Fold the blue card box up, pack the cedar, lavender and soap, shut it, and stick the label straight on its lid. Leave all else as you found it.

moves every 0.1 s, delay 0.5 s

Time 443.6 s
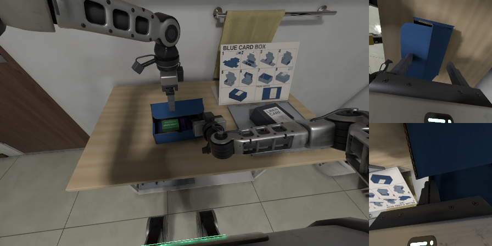C549 R519594349484535592402502483002e598556296 L490575344500600499487501599073e439500298 E494549

R504498476 L498504507514500503491e501491496
R510498461 L499504506514500502500e500494497
R524498471 L499502504510500501500e499497498
R535498490
R526499500
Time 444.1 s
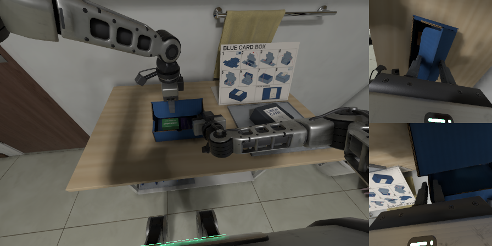C549 R520593349486536592401503484015e598556297 L490582345499599514488486598034e438498296 E494549

R510499501
hold
hold
R520497515491496497500 L500506498508499501500e501497499
R539492528482493494540 L500511495516499502500e505496499
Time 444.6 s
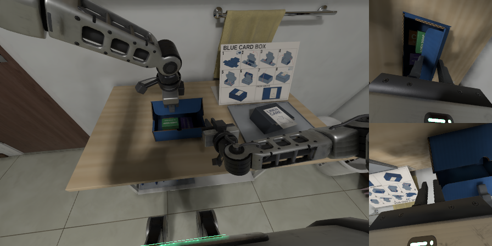C549 R531592337486536592401503484015e609553288 L489582346496595530489470595035e438496295 E494549

R539486527479492494540 L501513492518500503500
R527486519478491494524 L500514493517500502500
R521486516478491494500 L500514494517500502500e515502502
R519485515478492494500 L500513495516500502500e509513507
R516485513478492494500 L500512496514500502500e504519509
